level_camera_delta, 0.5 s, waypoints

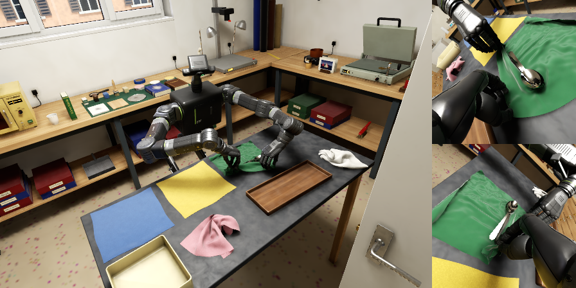R 14 770 1000, -1 100 1, 88 0 47, 0, tips 13 43 124, 22 50 126, 4 53 125, -13 47 122, -27 49 110. L 204 789 1015, 0 100 1, 95 0 32, 33, tips 14 -23 124, 22 -70 126, 4 -71 126, -13 -71 122, -28 -73 109. Base. Camera 823, -4 54 84, 100 8 0

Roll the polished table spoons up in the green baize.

R499500500t507534481i496479490m501490495r500500500l500500500 L500503499500501500499t502499501i499500500m500500500r500500500l500500499 B500500500
